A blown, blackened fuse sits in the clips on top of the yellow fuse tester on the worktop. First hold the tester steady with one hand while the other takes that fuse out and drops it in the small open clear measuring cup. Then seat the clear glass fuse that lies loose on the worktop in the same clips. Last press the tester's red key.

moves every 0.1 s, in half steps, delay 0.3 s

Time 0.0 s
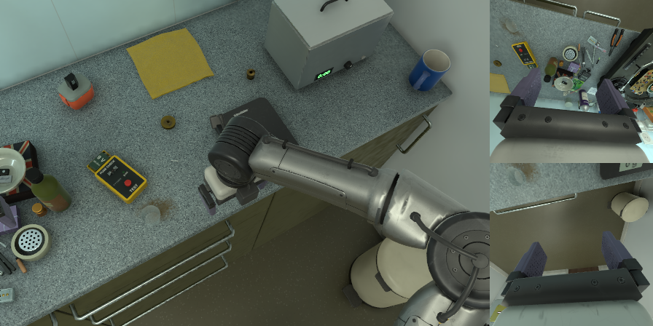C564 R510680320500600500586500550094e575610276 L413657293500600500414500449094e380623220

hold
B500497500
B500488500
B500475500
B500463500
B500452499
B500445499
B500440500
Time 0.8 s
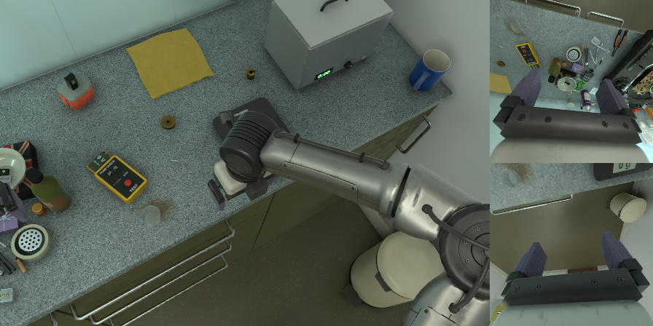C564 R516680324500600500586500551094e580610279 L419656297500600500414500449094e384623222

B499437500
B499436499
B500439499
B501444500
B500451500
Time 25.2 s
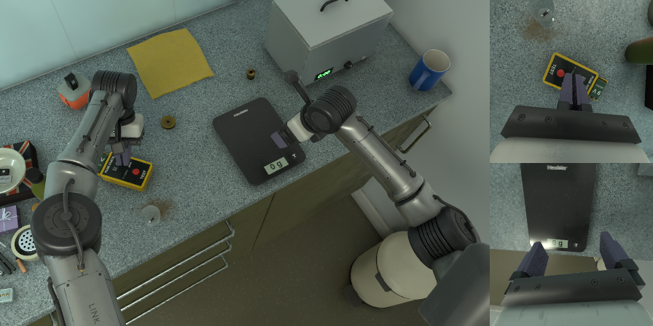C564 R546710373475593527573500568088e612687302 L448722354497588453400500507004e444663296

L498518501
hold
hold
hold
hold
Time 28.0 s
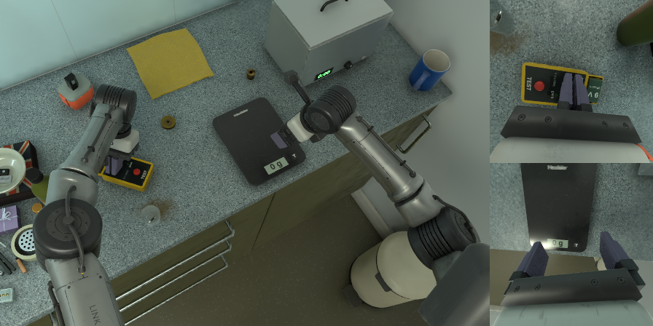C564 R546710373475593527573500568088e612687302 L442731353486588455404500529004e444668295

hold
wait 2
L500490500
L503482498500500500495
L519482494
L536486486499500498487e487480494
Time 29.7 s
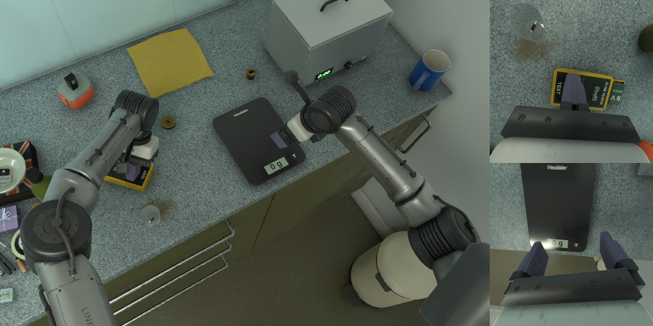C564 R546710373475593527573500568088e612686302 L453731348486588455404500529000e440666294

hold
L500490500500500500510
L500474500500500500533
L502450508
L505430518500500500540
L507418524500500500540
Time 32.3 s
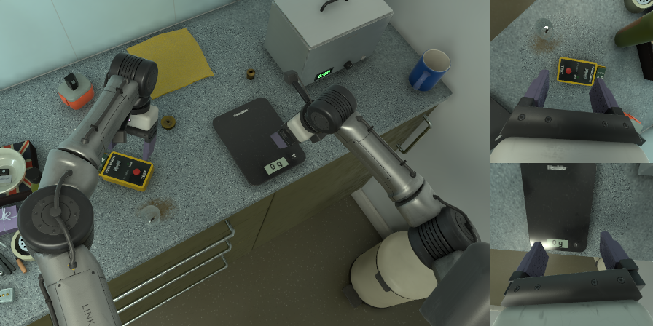C564 R546710373475593527573500568088e612686302 L455707354487588455404500529070e444654296

done
